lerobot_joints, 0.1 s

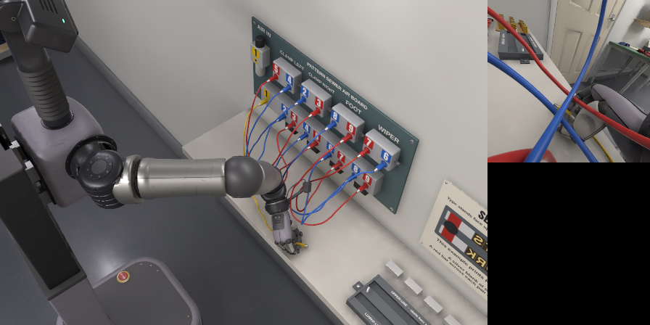R joints 100 42 30 92 76 80 27, 429 -382 -1, 33 -41 -85, -79 -62 0, 2, tips 15 27 90, 16 45 91, 6 37 57, -8 34 51. Torso joints 769. Base. Camera -103 -914 1269, 36 52 -77, 80 -60 -4
{"j1.pos": 99.8, "j2.pos": 42.4, "j3.pos": 30.1, "j4.pos": 92.2, "j5.pos": 75.9, "j6.pos": 80.2, "j7.pos": 27.2, "grip.pos": 2, "thumb_x.pos": 14.7, "thumb_y.pos": 26.9, "thumb_z.pos": 89.8, "index_x.pos": 15.8, "index_y.pos": 45.4, "index_z.pos": 91.0, "middle_x.pos": 5.6, "middle_y.pos": 36.8, "middle_z.pos": 57.4, "ring_x.pos": -8.2, "ring_y.pos": 33.8, "ring_z.pos": 51.3, "t1.pos": 769.1, "forward.pos": 0.0, "left.pos": 0.0, "turn_left.pos": 0.0}

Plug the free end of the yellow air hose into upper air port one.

{"j1.pos": 102.7, "j2.pos": 43.4, "j3.pos": 29.8, "j4.pos": 94.2, "j5.pos": 76.3, "j6.pos": 81.8, "j7.pos": 26.4, "grip.pos": 0, "thumb_x.pos": 16.7, "thumb_y.pos": 44.8, "thumb_z.pos": 79.7, "index_x.pos": 19.8, "index_y.pos": 28.4, "index_z.pos": 78.7, "middle_x.pos": 5.6, "middle_y.pos": 36.8, "middle_z.pos": 54.7, "ring_x.pos": -8.2, "ring_y.pos": 33.8, "ring_z.pos": 50.0, "t1.pos": 769.1, "forward.pos": 0.0, "left.pos": 0.0, "turn_left.pos": 0.0}
